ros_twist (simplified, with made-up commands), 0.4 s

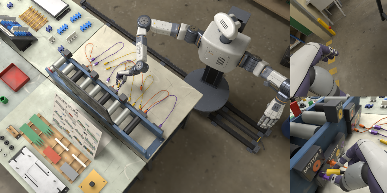R 601 -501 118, 69 -2 -72, -3 -100 0, 4, tips 16 32 125, 17 57 126, 7 45 63, -10 42 56, -22 42 51. L 450 399 417, 0 0 -100, -100 0 0, 96, tips 15 12 123, 21 -106 124, 4 -106 125, -13 -107 122, -28 -104 102. Base. Camera 1171 133 1880, -31 -22 -93, -52 85 -3

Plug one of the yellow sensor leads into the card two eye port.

right_twist: {linear: {x: -0.058, y: -0.178, z: -0.067}, angular: {x: 0.00, y: 0.02, z: -0.64}}
right_gripper: {position: 0.000}
right_thumb: {thumb_x: 0.000, thumb_y: 0.000, thumb_z: 0.000}
right_index: {index_x: 0.000, index_y: 0.000, index_z: 0.000}
right_middle: {middle_x: 0.000, middle_y: 0.000, middle_z: 0.000}
right_ring: {ring_x: 0.000, ring_y: 0.000, ring_z: 0.000}
right_little: {little_x: 0.000, little_y: 0.000, little_z: 0.000}
left_twist: {linear: {x: 0.000, y: 0.000, z: 0.000}, angular: {x: 0.00, y: 0.00, z: 0.00}}
left_gripper: {position: 0.096}
left_thumb: {thumb_x: 0.000, thumb_y: 0.000, thumb_z: 0.000}
left_index: {index_x: 0.000, index_y: 0.000, index_z: 0.000}
left_middle: {middle_x: 0.000, middle_y: 0.000, middle_z: 0.000}
left_ring: {ring_x: 0.000, ring_y: 0.000, ring_z: 0.000}
left_little: {little_x: 0.000, little_y: 0.000, little_z: 0.000}
cmd_vel: {linear: {x: 0.000, y: 0.000}, angular: {z: 0.000}}
